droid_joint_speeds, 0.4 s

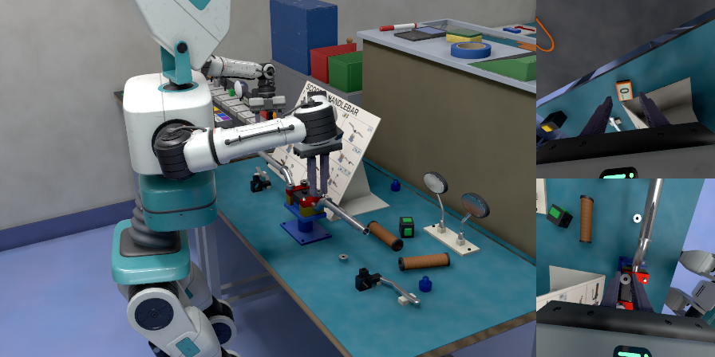R joints 100 10 -101 91 -80 80 -26, 429 13 147, 0 0 -100, -96 -27 0, 23. L joints 96 75 -118 52 -62 81 -122, 395 613 73, -2 -26 -97, 100 -5 -1, 62. Torso joints 337. Base. Camera 41 -1574 930, 14 90 -41, 98 -17 -5

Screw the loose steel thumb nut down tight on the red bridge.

[0.10, -0.04, -0.13, -0.02, 0.12, -0.10, 2.20, 1.00, -0.01, 0.00, 0.00, -0.01, 0.01, 0.00, 0.00, 0.52, 0.002, 0.000, 0.000, 0.000]
